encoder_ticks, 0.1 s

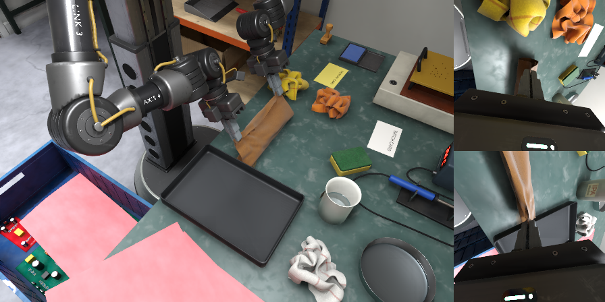R joints 29 37 -87 122 -20 -85 18, 344 -164 92, 48 0 -88, 88 -1 48, 3. L joints 29 22 -91 113 -2 -91 2, 349 62 87, 48 0 -88, 88 -1 48, 2. Torso joints 865. Base. Camera 637 -634 741, -34 51 -79, 83 56 0
2379,2472,1053,3436,1824,1085,2253,3,2375,2297,1015,3336,2028,1010,2070,2,865,0,0,2048

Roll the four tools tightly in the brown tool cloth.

2542,2431,814,3417,1787,1090,2486,3,2441,2288,902,3323,2028,1023,2178,3,865,0,0,2048
